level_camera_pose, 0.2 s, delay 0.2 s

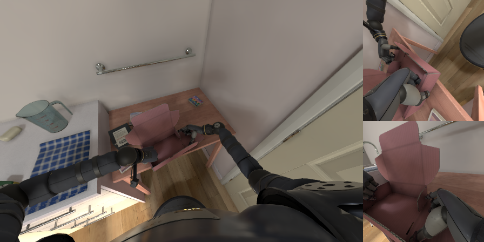R 12 664 383, -63 68 -38, -64 -17 75, 72, tips 15 -12 123, 15 106 124, 7 43 75, -10 41 66, -21 39 60. L -183 653 241, -38 90 22, -90 -29 -33, 0, tips 18 -42 124, 16 -61 124, 6 -46 62, -11 -43 56, -22 -42 51. Base. Head -10 52. Camera 691, 0 79 62, 100 0 0
R503666346437568462436483575072t500500500i500500500m500500500r500500500l500500500 L454663310462590522410471467000t500500500i500500500m500500500r500500500l500500500 B500500500 E500500

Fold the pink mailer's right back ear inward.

R502666352435562456433481572072i501502499 L454664311462590522410471467000t500475488i503516494m500500501
